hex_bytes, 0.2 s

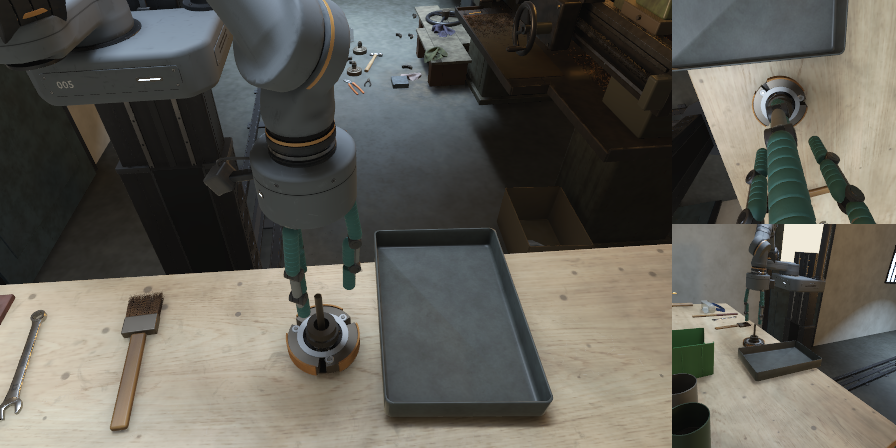R -44 431 357, -1 100 1, 59 1 -81, 62. Camera 568, -3 68 73, 100 5 0

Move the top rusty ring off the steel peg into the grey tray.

7F37FF88C80080080083E
